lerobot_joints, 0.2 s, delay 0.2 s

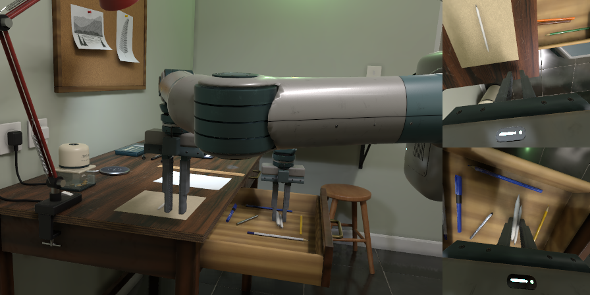R joints 77 55 -101 132 70 -79 161, 429 -258 653, 0 0 -100, -99 -13 0, 19. L joints 86 32 -84 96 87 -94 -26, 630 148 792, -1 0 -100, -100 0 1, 21. Torso joints 538. Base. Camera 363 920 1072, 21 -96 -18, -97 -22 5
{"right_j1.pos": 77.1, "right_j2.pos": 55.4, "right_j3.pos": -100.7, "right_j4.pos": 131.7, "right_j5.pos": 69.8, "right_j6.pos": -79.4, "right_j7.pos": 161.5, "right_grip.pos": 15, "left_j1.pos": 85.9, "left_j2.pos": 31.6, "left_j3.pos": -83.8, "left_j4.pos": 95.9, "left_j5.pos": 87.1, "left_j6.pos": -94.2, "left_j7.pos": -25.9, "left_grip.pos": 16, "t1.pos": 538.3, "forward.pos": 0.0, "left.pos": 0.0, "turn_left.pos": 0.0}

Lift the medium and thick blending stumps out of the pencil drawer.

{"right_j1.pos": 84.0, "right_j2.pos": 56.7, "right_j3.pos": -97.7, "right_j4.pos": 135.0, "right_j5.pos": 78.4, "right_j6.pos": -83.5, "right_j7.pos": 161.8, "right_grip.pos": 12, "left_j1.pos": 85.7, "left_j2.pos": 31.6, "left_j3.pos": -83.9, "left_j4.pos": 95.8, "left_j5.pos": 87.0, "left_j6.pos": -94.1, "left_j7.pos": -26.0, "left_grip.pos": 16, "t1.pos": 540.4, "forward.pos": -0.1, "left.pos": 0.0, "turn_left.pos": 0.0}
